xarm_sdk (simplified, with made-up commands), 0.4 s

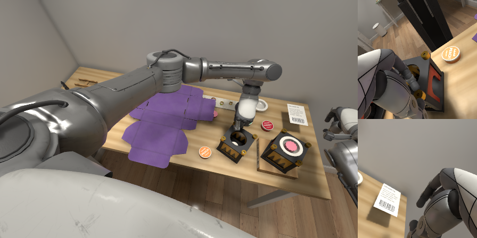R 625 -337 992, 31 -5 -95, 95 0 31, 14, tips 16 29 122, 18 72 124, 7 47 80, -11 43 71. L 564 -43 907, 0 1 -100, 98 22 1, 8, tips 17 -34 122, 18 -66 124, 7 -49 68, -11 -46 60. Base. Head 24 56. Camera 121 25 1511, 51 23 -83, 40 -92 0
right.set_servo_cartesian([624.9, -336.7, 992.3, 162.2, 3.0, 89.3])
right.set_gripper_position(114)
right.move_thumb(16.2, 29.4, 122.3)
right.move_index(17.6, 72.1, 123.8)
right.move_middle(6.8, 46.9, 80.1)
right.move_ring(-10.7, 43.4, 71.3)
left.set_servo_cartesian([564.3, -42.8, 907.2, 179.7, -0.3, 102.5])
left.set_gripper_position(62)
left.move_thumb(16.9, -33.8, 122.3)
left.move_index(18.4, -66.1, 123.5)
left.move_middle(7.1, -48.9, 67.9)
left.move_ring(-10.7, -46.4, 60.1)
base.move(0.0, 0.0, 0.0)
head.move(23.8, 56.0)

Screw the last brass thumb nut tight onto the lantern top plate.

right.set_servo_cartesian([625.1, -336.1, 992.4, 162.2, 3.1, 89.2])
right.move_thumb(16.5, 29.7, 122.5)
right.move_index(17.7, 72.3, 123.9)
right.move_middle(6.6, 47.1, 80.4)
right.move_ring(-10.6, 43.2, 71.0)
left.set_servo_cartesian([566.0, -41.3, 909.9, 179.5, 0.0, 147.9])
left.set_gripper_position(112)
left.move_thumb(16.8, -31.1, 121.8)
left.move_index(17.4, -70.1, 123.5)
left.move_middle(7.1, -49.0, 67.9)
left.move_ring(-10.6, -46.5, 60.2)
base.move(0.2, -0.1, 0.0)
head.move(23.7, 56.0)
